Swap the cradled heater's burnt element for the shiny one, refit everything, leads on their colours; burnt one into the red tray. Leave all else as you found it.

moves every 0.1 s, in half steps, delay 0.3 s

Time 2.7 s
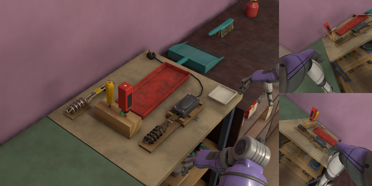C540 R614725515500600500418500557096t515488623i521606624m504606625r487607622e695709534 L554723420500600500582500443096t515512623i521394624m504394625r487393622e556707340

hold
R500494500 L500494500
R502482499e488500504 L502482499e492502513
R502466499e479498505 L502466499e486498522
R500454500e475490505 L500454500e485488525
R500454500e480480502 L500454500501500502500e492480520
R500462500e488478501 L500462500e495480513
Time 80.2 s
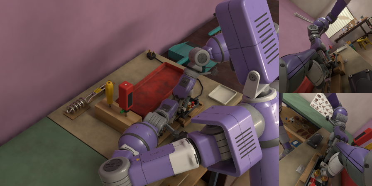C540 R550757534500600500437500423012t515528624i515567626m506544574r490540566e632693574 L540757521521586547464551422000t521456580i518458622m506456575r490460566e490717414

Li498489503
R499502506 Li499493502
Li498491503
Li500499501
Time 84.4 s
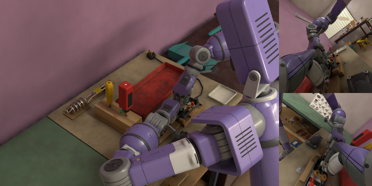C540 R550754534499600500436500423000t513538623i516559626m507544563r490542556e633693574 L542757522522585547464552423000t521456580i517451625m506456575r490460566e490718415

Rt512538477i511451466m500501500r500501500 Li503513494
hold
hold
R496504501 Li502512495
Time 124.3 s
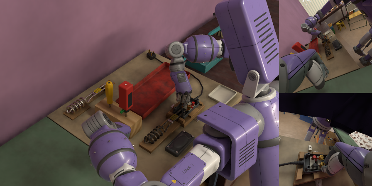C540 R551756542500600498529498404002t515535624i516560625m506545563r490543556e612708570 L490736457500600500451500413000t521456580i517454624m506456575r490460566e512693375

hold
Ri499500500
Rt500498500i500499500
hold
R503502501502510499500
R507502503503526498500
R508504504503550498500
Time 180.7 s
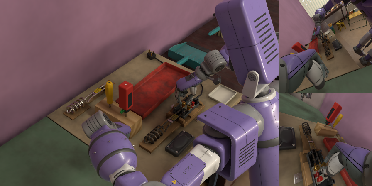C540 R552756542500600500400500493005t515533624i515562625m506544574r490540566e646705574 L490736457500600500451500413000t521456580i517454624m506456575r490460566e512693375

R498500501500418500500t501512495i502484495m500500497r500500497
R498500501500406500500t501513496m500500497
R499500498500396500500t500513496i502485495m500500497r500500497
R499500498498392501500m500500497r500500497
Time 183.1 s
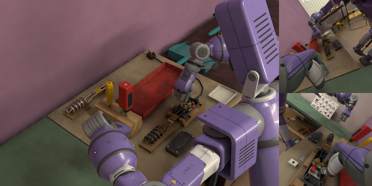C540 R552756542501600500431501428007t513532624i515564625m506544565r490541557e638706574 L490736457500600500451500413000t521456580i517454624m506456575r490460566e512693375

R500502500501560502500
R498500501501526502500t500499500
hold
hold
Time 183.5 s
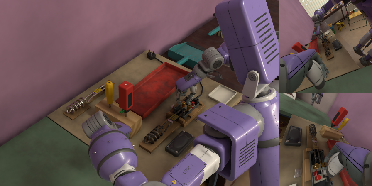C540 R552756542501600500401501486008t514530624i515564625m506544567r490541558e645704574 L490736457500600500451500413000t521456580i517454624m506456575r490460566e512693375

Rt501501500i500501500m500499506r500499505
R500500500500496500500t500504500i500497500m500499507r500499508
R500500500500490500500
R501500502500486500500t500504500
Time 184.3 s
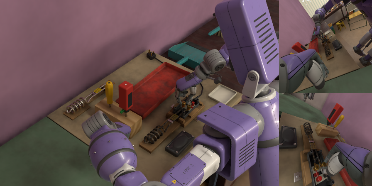C540 R552756542500600500401500489004t515533624i515562625m506543574r490540566e646704574 L490736457500600500451500413000t521456580i517454624m506456575r490460566e512693375

R498500501500410500500t501512496i502486495m500500497r500500497
R499500498498402501500t501514495i503484494
R501500497498396501500t501514495i503483494m500500497r500500497
R501500497500394500500m500500497r500500497
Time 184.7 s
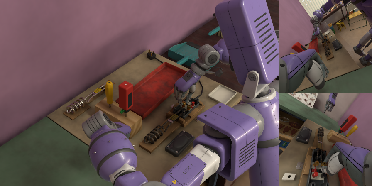C540 R552756542500600501416501445002t515535624i515561626m506543573r490540565e644703574 L490736457500600500451500413000t521456580i517454624m506456575r490460566e512693375

R501500497500390500500m500500497e403504489
R501500497500390500500m500500497r500500497
R502500499500412500500
R502500499500454500500t503515495i502485495m500500497r500501497
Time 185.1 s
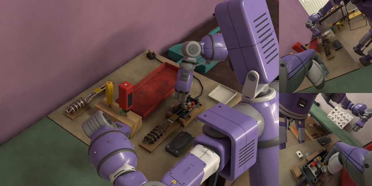C540 R552756542500600500478500402001t514536624i516560625m506544570r490541561e629707574 L490736457500600500451500413000t521456580i517454624m506456575r490460566e512693375

hold
R501500502
Rt504516495m500500497r500501498
R500500500500508500500t502509497i501492497m500500499r500500499
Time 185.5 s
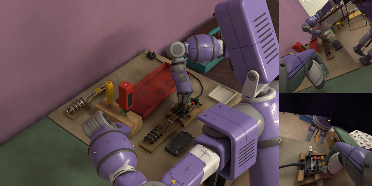C540 R552756542500600499529499404001t514535624i516559625m507544566r490541558e613708570 L490737457500600500451500413000t521456580i517454624m506456575r490460566e512693375

R500500500500522500500t500501500i500499500m500500501r500500501e519494506
R501500502502544499500t500499500i500501500
R501500502502568499500t500498500i500501500
R501500502500584500500t500498500i500501500e578498514
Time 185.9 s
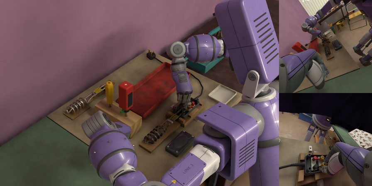C540 R552756542500600499525499403002t514535624i516560625m507544564r490542556e614708570 L490736457500600500451500413000t521456580i517454624m506456575r490460566e512693375

R501500502500590500500t500497500i500502500
R501500502500590500500i499503500
R501500502498590501500e574484502
R501500502498590501500t501498500i500501500m500500502r500499501
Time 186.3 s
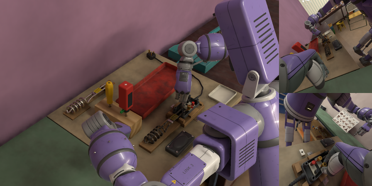C540 R552756542501600500472501404005t513533624i515562626m507544566r490542558e625707573 L490737457500600500451500413000t521456580i517454624m506456575r490460566e512693375

R500498500500588500500
R502500499500586500500
R503502498500586500500e521510495
R502502499500576500500t501497500
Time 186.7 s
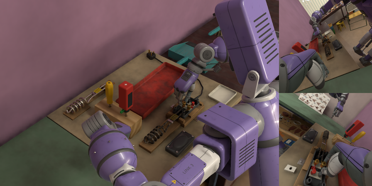C540 R552756542501600500419500441007t513532624i515565626m507544567r490541559e641704574 L490736457500600500451500413000t521456580i517454624m506456575r490460566e512693375

R499500503500546500500t500498500
hold
Rt499501500i499500499
R500502500
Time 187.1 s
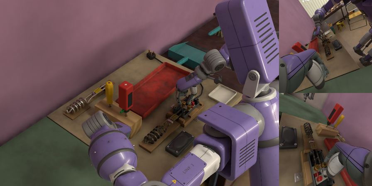C540 R552756542500600500400500495009t514529624i516564626m507544568r490541559e646704574 L490736457500600500451500413000t521456580i517454624m506456575r490460566e512693375

Rt501503500i500496500m499500507r500499507
R500500500500498500500t501504501i500497501
R500500500500496500500r500500506
R500502500500492500500t500504500i500499500
R500502500500484500500t500506500
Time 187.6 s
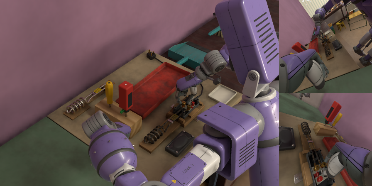C540 R552756542500600500400500497008t514530624i515563625m507543569r490540560e645704574 L490736457500600500451500413000t521456580i517454624m506456575r490460566e512693375

R500502500500472500500t500502499i500497499
R500502500500458500500t501507498i501491498m500500498r500500499
R500502500500438500500t502512496i503486496m500500497r500500497
R500500500500420500500t502515495i503483494
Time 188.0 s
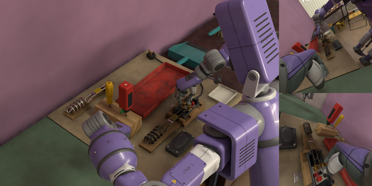C540 R552756542500600500401500490004t514534625i515561626m506544575r490540566e646704574 L490736457500600500451500413000t521456580i517454624m506456575r490460566e512693375

R500500500500408500500i503482494m500500497r500500497
R499500498498400501500m500500497r500500497
R501500497498392501500i503483494m500500497
R501500497498390501500t498513495m500500497r500500497e409508495
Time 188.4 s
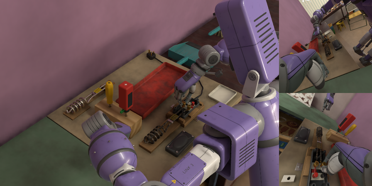C540 R552756542501600500414501449001t515536624i516561626m506544572r490540564e643704574 L490736457500600500451500413000t521456580i517454624m506456575r490460566e512693375

R501500497501392502500t497514495m500500497r500500497
R497498499501392502500
R497500499501424502500t497514495m500500497r500501497e429490486
R496500501501468502500
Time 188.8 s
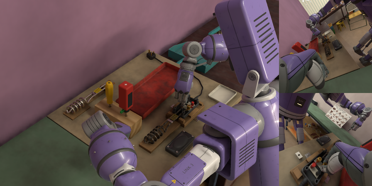C540 R552756542501600499474499403001t518536624i516560626m506544569r490540561e627708573 L490736457500600500451500413000t521456580i517454624m506456575r490460566e512693375

Rt496514495m500500497
Rm500500497r500501499
hold
Rt495512495i501488495m500501499r500501499
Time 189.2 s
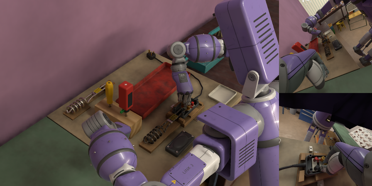C540 R552756542500600499528499404000t519536624i517557625m506544566r490541557e614707571 L490736457500600500451500413000t521456580i517454624m506456575r490460566e512693375

R497500499503512501500t498505498i501494498
R497500499503528501500t500499500i501500500m500500501r500499501
R496500501503552501500i500501500r500499501
R497500502502576499500t500499500i500502500
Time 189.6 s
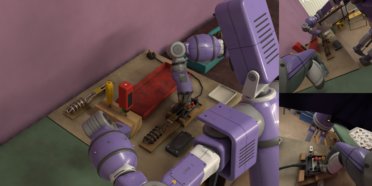C540 R552756542500600499529499404000t519537624i516557625m506544563r490542556e613707570 L490736457500600500451500413000t521456580i517454624m506456575r490460566e512693375

R499500503500588500500t499498500i499502500e581500512
R499500503500590500500t500496500i500503500
R499500503500592500500t500497500i500502499
R501500502500590500500i500501499e573478503
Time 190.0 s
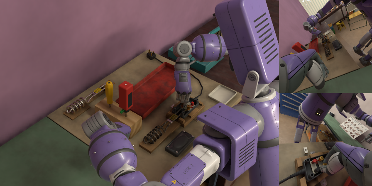C540 R552756542501600500493500400003t519534624i516560626m506545564r490541557e622708573 L490736457500600500451500413000t521456580i517454624m506456575r490460566e512693375

R503500501501590502500
R503500501501590502500t500498500
R502500499500586500500t500499500e532492497
R502500499499586498500i500499500e514518495
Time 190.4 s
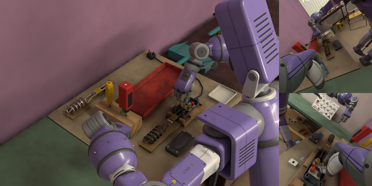C540 R552756542501600500433500426007t519532624i516563625m506545564r490541557e638705574 L490737457500600500451500413000t521456580i517454624m506456575r490460566e512693375

R500500500500566500500
R499500503501536502500
Ri500499500
R500500500
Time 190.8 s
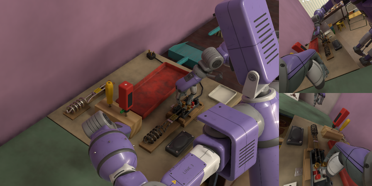C540 R552756542501600500402501482009t519531624i516564625m506545564r490541557e645704574 L490736457500600500451500413000t521456580i517454624m506456575r490460566e512693375

hold
R500500500500498500500t496504500i499497500m500499511r500499509
R500500500500496500500
R500500500500494500500i499499500
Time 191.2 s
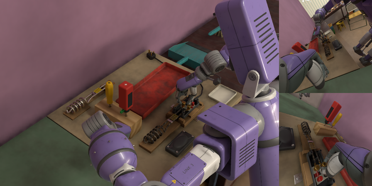C540 R552756542500600500400500498008t519530624i516563625m506545564r490541557e645706574 L490736457500600500451500413000t521456580i517454624m506456575r490460566e512693375

R500500500500490500500t499504500i499502500r500500503
R500500500500482500500t500501500i500498500
R500500500498470501500t501505498i501492498m500500498r500500499
R498500501500452500500t501505498m500500497r500500497
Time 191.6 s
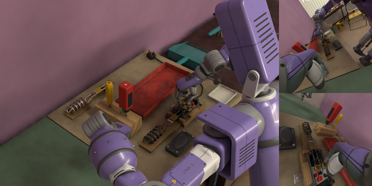C540 R552756542500600500400500494004t515534624i515562625m506543574r490540565e645706574 L490736457500600500451500413000t521456580i517454624m506456575r490460566e512693375

R500500500500430500500t501506498m500500497
R500500500500414500500t500506498i501492498m500500497r500500497
R500500500498402501500t500508498i502491497m500500497r500500497
R499500498498396501500t500509498i502489497m500500497e431512502
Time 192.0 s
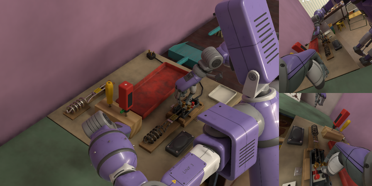C540 R552756542501600500406501466002t516535624i515561625m506544573r490540564e645705574 L490736457500600500451500413000t521456580i517454624m506456575r490460566e512693375

R499498498499392503500t499510497i502487496m500500497r500500497
R501498497501392502500t498508498i502489497m500500497
R499500498501390502500t498510496i502489496m500500497r500501497e398500486
R499500498500400500500t498512496i502488496m500500497
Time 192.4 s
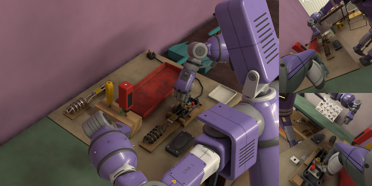C540 R552756542500600500453500412002t517536624i516562625m506544569r490540561e635707574 L490737457500600500451500413000t521456580i517454624m506456575r490460566e512693375

R499500498500442500500t498514495i502487495m500500497r500501498
R497500499502480499500m500500497r500501498
R497500499503496501500m500501498
Ri502488496r500501499
